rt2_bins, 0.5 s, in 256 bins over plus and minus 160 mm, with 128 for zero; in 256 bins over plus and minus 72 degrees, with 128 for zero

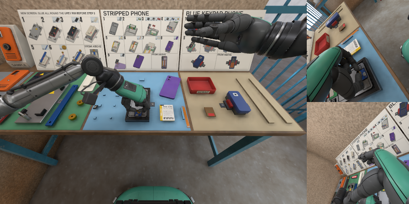R 473 -98 1137, 0 100 -1, 100 0 -10, 96, tips 15 -12 123, 21 106 124, 4 106 125, -13 107 122, -28 104 102. L 431 60 858, 0 0 -100, 1 100 0, 0, tips 18 -35 106, 19 -56 108, 7 -44 67, -10 -41 59, -22 -41 54. Base. Head 0 38. Camera 173 0 1221, 64 0 -76, 0 -100 0

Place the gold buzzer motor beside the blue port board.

0 128 128 128 128 128 128 0 128 128 128 128 128 128 128 128 128 128 128 128 128 128 128 129 113 119 128 128 128 255 128 129 128 128 129 128 128 128 127 128 128 127 128 127 127 128 128 128 128 128
